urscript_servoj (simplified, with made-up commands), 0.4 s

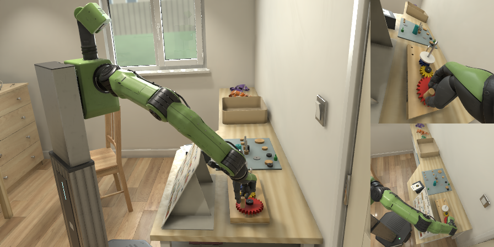R joints -55 85 54 46 79, 272 -653 93, -1 6 -100, 98 19 0, 25, tips 15 27 125, 23 67 125, 6 66 125, -10 41 64. Torso joints 744. Base. Camera -492 -1329 737, 58 75 -32, 77 -63 -6
servoj([-0.9528, 1.4917, 0.9356, 0.8020, 1.3740])
rq_move(189)
set_thumb([0.015, 0.027, 0.125])
set_index([0.023, 0.067, 0.125])
set_middle([0.006, 0.066, 0.125])
set_ring([-0.010, 0.041, 0.064])
set_torso([0.744])
set_base([0.000, 0.000, 0.0000])

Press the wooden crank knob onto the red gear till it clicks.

servoj([-0.9743, 1.5404, 0.8694, 0.9608, 1.2902])
rq_move(187)
set_middle([0.006, 0.067, 0.125])
set_ring([-0.010, 0.041, 0.066])
set_base([0.000, 0.000, -0.0005])
